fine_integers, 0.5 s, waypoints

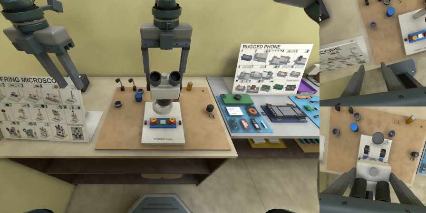R 501 -14 298, 0 0 -100, 3 -100 0, 100. L 468 297 299, 0 0 -100, -13 -99 0, 48. Base. Head 0 48. Camera 135 2 561, 67 0 -74, 0 -100 0
50084,-1412,29752,31410,441,70,9980,46765,29698,29947,31334,-2082,-27,4845,0,0,0,5,8347

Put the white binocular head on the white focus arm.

49995,-1400,29203,31408,-19,43,8440,46724,29690,29983,31335,-2082,-11,4845,11,-8,-2,-18,8343
